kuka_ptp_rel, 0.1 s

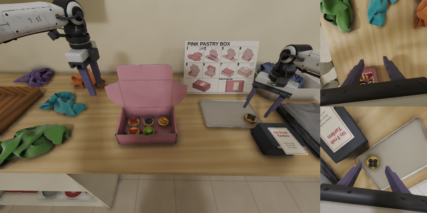R joints 94 42 -106 45 -78 82 -135, 593 -444 72, 0 0 -100, 69 73 0, 79. L joints 109 26 -115 52 -69 89 -68, 610 273 184, 1 4 -100, 100 -1 0, 64. Torso joints 371. Base. Camera 153 1 505, 73 1 -69, 1 -100 0

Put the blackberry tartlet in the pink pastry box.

R: PTP_REL {A1 -1.60, A2 0.28, A3 0.06, A4 0.35, A5 -0.15, A6 -1.62, A7 0.09}
R: GRIP(76.0)
L: PTP_REL {A1 -0.03, A2 -0.11, A3 0.00, A4 -0.14, A5 0.01, A6 0.04, A7 -0.03}
